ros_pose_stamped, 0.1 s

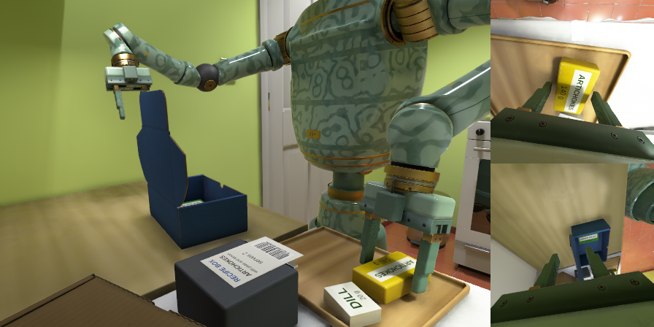R 608 -176 253, -2 37 -93, -100 -4 0, 50. L 364 419 30, 21 1 -98, 0 100 1, 75. Base. Camera 743 677 279, -47 -86 -20, -88 48 -3
right_pose: {position: {x: 0.6080, y: -0.1758, z: 0.2529}, orientation: {x: -0.708, y: 0.681, z: 0.136, w: 0.129}}
right_gripper: {position: 0.0505}
left_pose: {position: {x: 0.3637, y: 0.4193, z: 0.0303}, orientation: {x: 0.003, y: 0.995, z: 0.005, w: 0.104}}
left_gripper: {position: 0.0753}
base: {forward: 0.0000, left: 0.0000, turn_left: 0.000}

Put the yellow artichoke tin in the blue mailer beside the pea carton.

right_pose: {position: {x: 0.6081, y: -0.1757, z: 0.2531}, orientation: {x: -0.708, y: 0.681, z: 0.136, w: 0.129}}
left_pose: {position: {x: 0.3630, y: 0.4190, z: 0.0304}, orientation: {x: 0.003, y: 0.994, z: 0.005, w: 0.107}}
left_gripper: {position: 0.0723}
